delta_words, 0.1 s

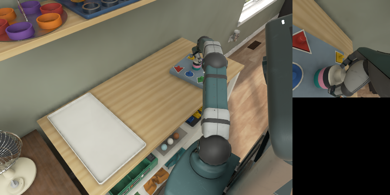R 342 793 1121, 29 96 7, -23 0 97, 36, tips 15 10 124, 15 79 125, 6 44 74. Base. Camera 898, -1 72 69, 100 2 0

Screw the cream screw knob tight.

R right 0 close 17t501518498i502483497m501500497 B500500500
